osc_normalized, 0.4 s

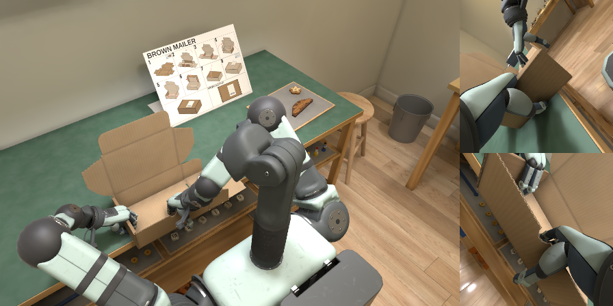R 404 14 815, -3 -1 -100, 98 20 -3, 77, tips 13 -8 103, 17 83 106, 3 80 104, -10 77 102. L 461 158 815, 0 -21 -98, 1 98 -21, 11, tips 13 -29 104, 18 -52 105, 3 -54 105, -10 -51 102. Base. Camera -223 311 1753, 57 -44 -70, -61 -79 1

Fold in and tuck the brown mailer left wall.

[0.005, 0.000, -0.003, 0.000, 0.000, 0.000, -0.86, 0.000, 0.000, 0.000, 0.000, 0.000, 0.000, 0.000, 0.000, 0.000, 0.000, 0.000, 0.000, 0.014, -0.003, 0.046, -0.013, -0.015, -0.004, 0.72, 0.000, 0.000, 0.000, 0.000, 0.000, 0.000, 0.000, 0.000, 0.000, 0.000, -0.001, 0.002, 0.000, 0.000, 0.000]
